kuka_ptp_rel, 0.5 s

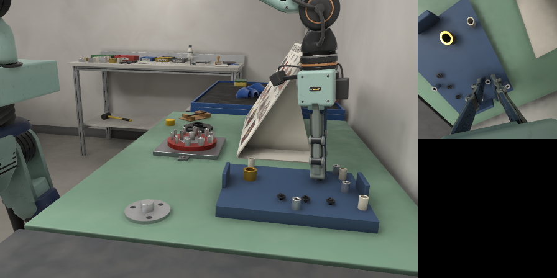R joints -3 71 -12 46 12 59 8, 737 -25 900, 10 -2 -99, 25 97 0, 22. Torso joints 437. Base. Camera 623 -681 1137, -14 95 -29, 99 15 2

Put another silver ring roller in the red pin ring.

PTP_REL {A1 0.02, A2 0.07, A3 0.00, A4 -0.05, A5 0.00, A6 0.03, A7 0.00}
GRIP(10.6)
